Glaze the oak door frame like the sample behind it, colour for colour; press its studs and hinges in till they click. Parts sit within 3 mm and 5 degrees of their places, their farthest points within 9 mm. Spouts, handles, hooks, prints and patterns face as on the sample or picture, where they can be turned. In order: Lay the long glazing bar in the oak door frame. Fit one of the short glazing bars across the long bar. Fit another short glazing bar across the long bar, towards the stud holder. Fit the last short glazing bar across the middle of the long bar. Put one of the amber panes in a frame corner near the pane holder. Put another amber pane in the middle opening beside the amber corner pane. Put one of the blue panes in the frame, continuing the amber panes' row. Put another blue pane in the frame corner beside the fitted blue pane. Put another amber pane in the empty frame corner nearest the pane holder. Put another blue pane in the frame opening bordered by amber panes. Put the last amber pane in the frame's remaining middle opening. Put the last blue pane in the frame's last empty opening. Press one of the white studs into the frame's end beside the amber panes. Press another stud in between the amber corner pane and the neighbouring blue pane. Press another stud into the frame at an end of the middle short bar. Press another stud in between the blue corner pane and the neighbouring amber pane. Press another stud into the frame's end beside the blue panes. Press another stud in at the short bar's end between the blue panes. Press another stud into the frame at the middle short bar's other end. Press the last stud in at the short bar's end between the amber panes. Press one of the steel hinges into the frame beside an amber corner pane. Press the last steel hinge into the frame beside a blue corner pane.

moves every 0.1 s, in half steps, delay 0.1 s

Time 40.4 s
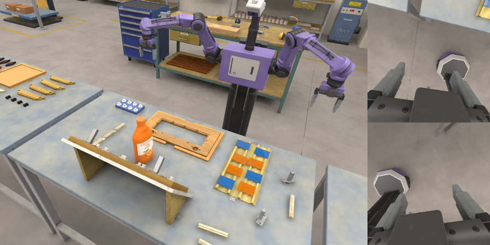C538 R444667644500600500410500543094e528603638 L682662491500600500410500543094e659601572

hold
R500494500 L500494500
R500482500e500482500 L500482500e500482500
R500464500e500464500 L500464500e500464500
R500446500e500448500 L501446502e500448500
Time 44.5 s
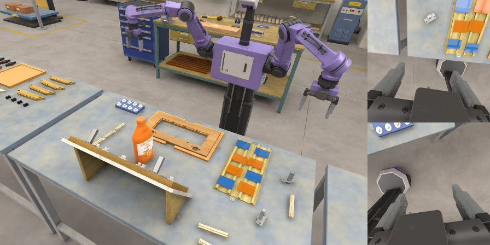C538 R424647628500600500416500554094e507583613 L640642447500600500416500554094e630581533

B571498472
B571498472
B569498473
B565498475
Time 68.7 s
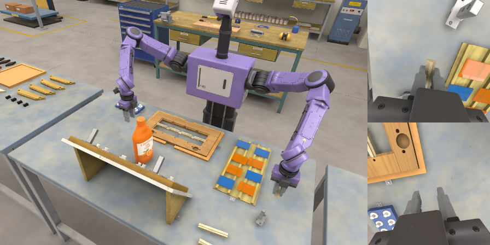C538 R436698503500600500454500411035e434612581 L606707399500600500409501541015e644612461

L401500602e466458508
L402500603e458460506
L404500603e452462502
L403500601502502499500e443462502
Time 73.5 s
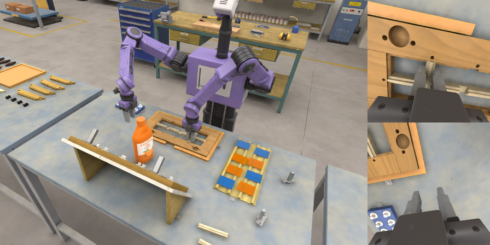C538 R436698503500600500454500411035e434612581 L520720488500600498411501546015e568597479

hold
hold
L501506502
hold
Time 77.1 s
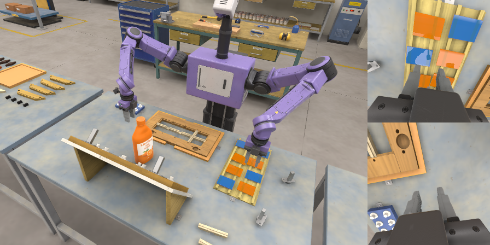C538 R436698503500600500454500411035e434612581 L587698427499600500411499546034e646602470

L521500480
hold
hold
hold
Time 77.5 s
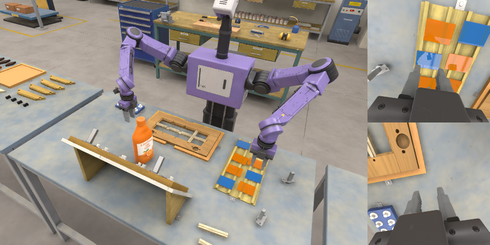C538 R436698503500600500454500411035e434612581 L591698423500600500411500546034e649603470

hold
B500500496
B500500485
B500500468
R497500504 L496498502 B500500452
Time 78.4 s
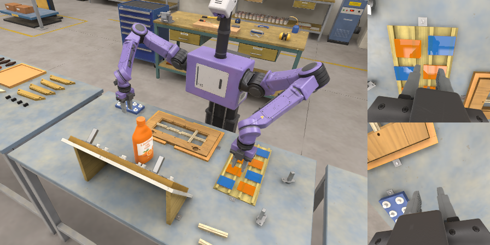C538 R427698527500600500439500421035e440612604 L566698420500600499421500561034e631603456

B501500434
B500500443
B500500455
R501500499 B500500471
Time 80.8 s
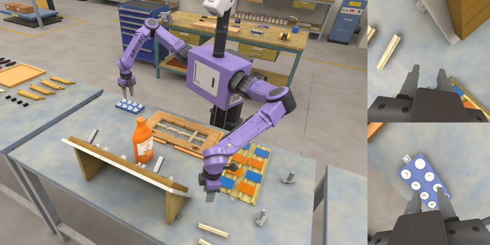C538 R423698560500600500422500438035e454612632 L534704385500600501491499600038e596620433

L505530379499550502500
L503542410499550502500
L501548444497546500500
L499538476497534500500
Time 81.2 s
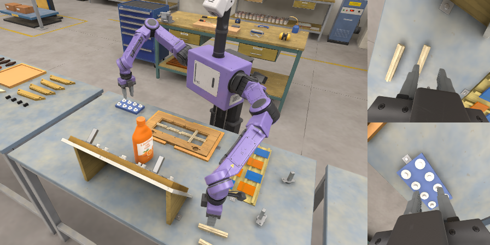C538 R423698560500600500422500438035e454612632 L535709365500600501520499598038e582631430

hold
hold
hold
hold
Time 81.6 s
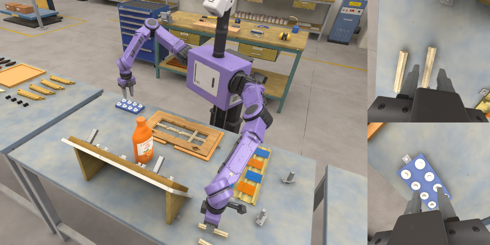C538 R423698560500600500422500438035e454612632 L536714362500600500534500594038e578636430

hold
L486524504
L472544509
L472546509
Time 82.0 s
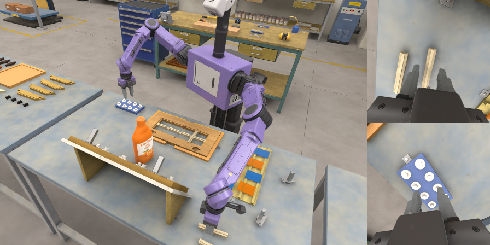C538 R423698560500600500422500438035e454612632 L534715362500600500534500594038e578636430

L483530505
hold
L500504500
hold
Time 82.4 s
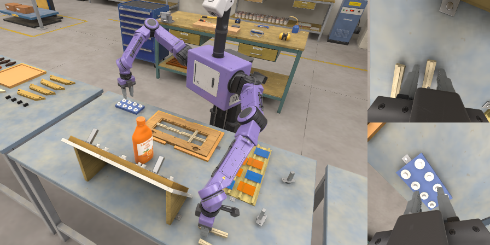C538 R423698560500600500422500438035e454612632 L531720363500600500534500594038e574639431

L500500500500500500462
hold
hold
hold
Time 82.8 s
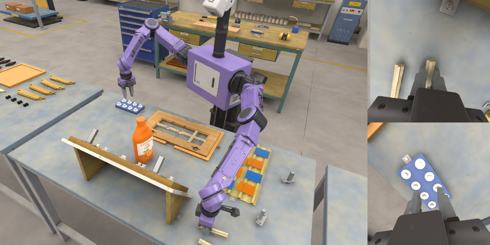C538 R423698560500600500422500438035e454612632 L531721363500600500534500594015e574640431

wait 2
L500478500
L501454506
L502432530
L504426562e578426501
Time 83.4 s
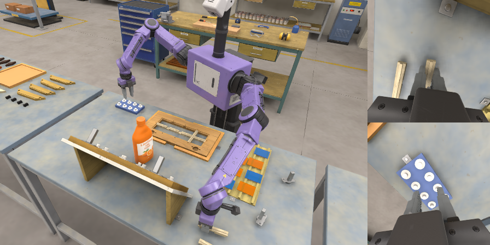C538 R423698560500600500422500438035e454612632 L531716363500600500534500594015e575638431

L506444597
L506466620
L503488633
L498496637503498500500
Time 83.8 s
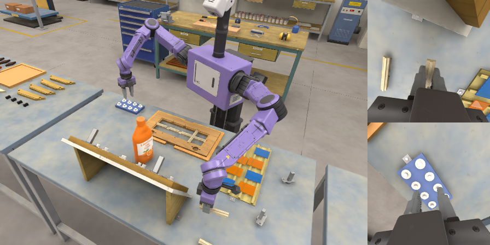C538 R423698560500600500422500438035e454612632 L532707379500600499534501594015e590625431

L488500636503486500500
L478500636503470500500e530472514
L468502633501460498500e504470511
L459502631501456498500e484464510
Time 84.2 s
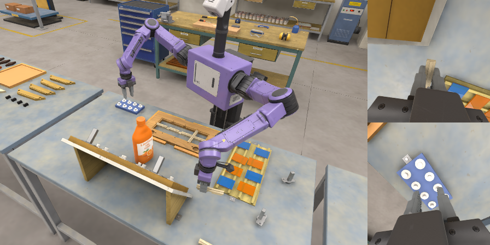C538 R423698560500600500422500438035e454612632 L530707402500600500524501597015e600620434

L451500628500456500500e464458512
L448500625502456501500e450454514
L445500625502456501500e438452517
L445500625502456501500e427452521
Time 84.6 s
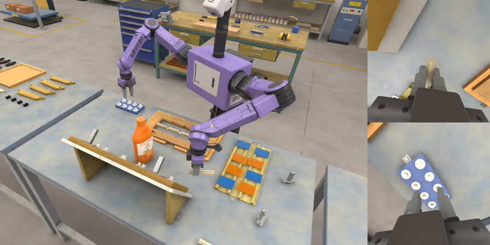C538 R423698560500600500422500438035e454612632 L522707423500600499499501600015e595613436

L444500624502454501500e417452526
L444502624503454500500e412454532
L444502624503454500500e406456540
L444502627503456500500e406460547
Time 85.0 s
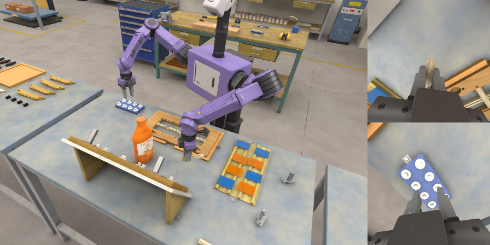C538 R423698560500600500422500438035e454612632 L512707444500600499473501596015e582604440

L443500626502456501500e404462556
L444500627502456501500e404466562
L443500626502456501500e405470570
L444500627502456501500e407476577
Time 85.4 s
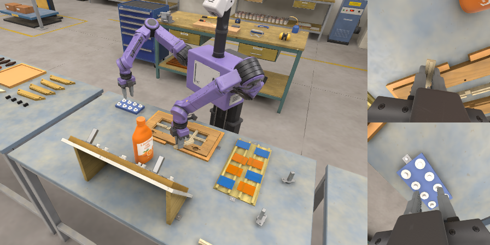C538 R423698560500600500422500438035e454612632 L503707465500600500449500586015e566597449

L443500626502456501500e411482582
L443500626500456500500e417488587
L443502626500456500500e422494591
L445506625502454501500e426500592
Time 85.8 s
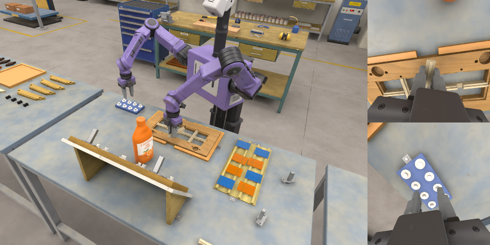C538 R423698560500600500422500438035e454612632 L493707486500600499428501570015e551593463

L450520614502454501500
L458536597502458501500
L473548563502472501500
L486548533
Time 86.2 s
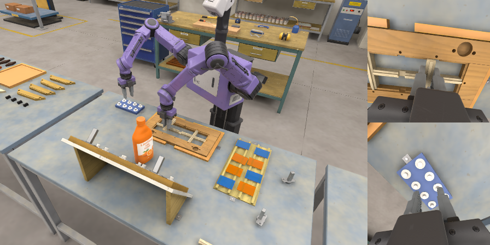C538 R423698560500600500422500438035e454612632 L485711504501600499413501549015e538594479

L494534511502494501500
hold
hold
hold
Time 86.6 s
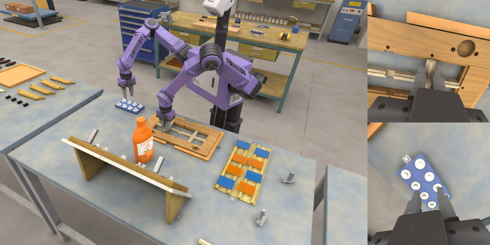C538 R423698560500600500422500438035e454612632 L484717506500600500411500545015e533598483

hold
L498498499499502514500
L497496497497502529500
L498496499497502529500
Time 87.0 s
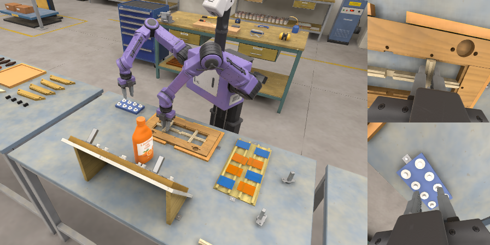C538 R423698560500600500422500438035e454612632 L484717506496600499411497546015e534597484

L502500501
L503502503
L502504504
L500506503505500497500
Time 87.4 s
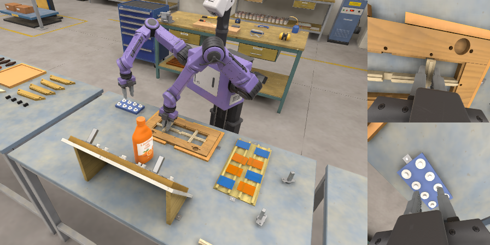C538 R423698560500600500422500438035e454612632 L484716507486599498412488546015e536593489

L502508501509500495500
L504508501509500495500
L507506498507500495500
L507506498500500487500
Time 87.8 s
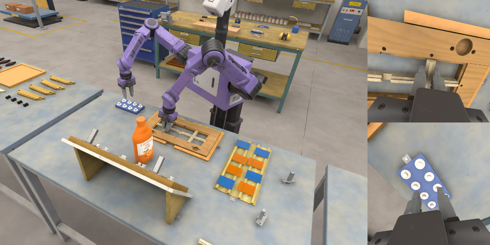C538 R423698560500600500422500438035e454612632 L484717507488599503412488546015e535595485

L504508498493500477500e482528488
L503508500487500469500e470536502
L503508500484500466500
L499506502489500476500
